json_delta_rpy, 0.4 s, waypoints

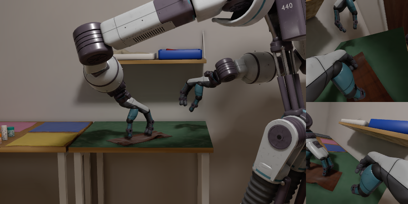R 513 -152 899, 34 19 -92, 93 -20 31, 44, tips 21 26 153, 30 90 155, 6 90 154. L 618 56 789, 0 -1 -100, 11 99 -1, 83, tips 21 -6 153, 30 -110 154, 6 -110 155. Base. Camera -784 1398 1202, 69 -71 -14, -72 -70 -1

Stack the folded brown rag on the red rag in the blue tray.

{"right": {"position": {"x": 0.3, "y": 0.0, "z": -0.2}, "thumb": {"thumb_x": 0.2, "thumb_y": 0.6, "thumb_z": 0.0}, "index": {"index_x": 0.0, "index_y": -0.8, "index_z": 0.0}, "middle": {"middle_x": 0.0, "middle_y": -0.7, "middle_z": 0.0}}, "left": {"position": {"x": 0.4, "y": 0.7, "z": -7.6}, "grip": 0.71, "thumb": {"thumb_x": 0.0, "thumb_y": 0.3, "thumb_z": 0.0}, "middle": {"middle_x": 0.0, "middle_y": -0.1, "middle_z": 0.0}}, "base": {"forward": 0.0, "left": 0.1, "turn_left": 0.0}}
